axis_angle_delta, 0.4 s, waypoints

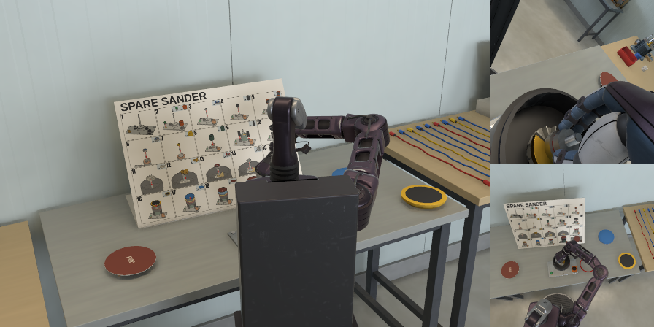R 437 -12 150, 0 0 -100, -60 80 0, 18, tips 12 23 104, 21 52 105, 5 55 105, -8 33 52, -17 33 47. Base. Camera -1098 161 952, 91 -6 -42, -8 -100 -4

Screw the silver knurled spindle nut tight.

position: 0.0 -0.2 0.2; rotation: 0.00 0.00 -1.00 41.8; gripper: 0.3; thumb: 0.5 2.9 -1.2; index: -0.4 -1.7 -0.7; middle: -0.1 -1.8 -0.8; ring: 0.0 0.0 -0.2; little: 0.0 0.0 -0.2
base: 0.0 0.0 0.0
